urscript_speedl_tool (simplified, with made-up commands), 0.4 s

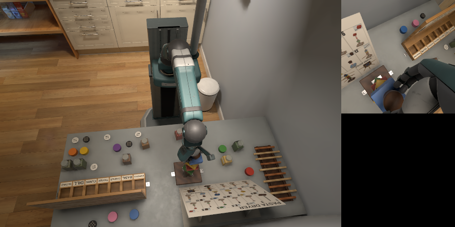R 130 765 248, 57 80 21, -75 60 -27, 48, tips 15 15 124, 22 79 125, 4 78 125. Base. Camera 1115, 3 86 51, 100 -3 0

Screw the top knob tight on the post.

speedl(in_tool([0.005, -0.007, 0.005, 0.00, -1.26, -1.66]), a=5)
rq_move(127)
set_thumb([0.000, 0.000, 0.000])
set_index([0.000, 0.000, 0.000])
set_middle([0.000, 0.000, 0.000])
set_base([0.000, 0.000, 0.000])
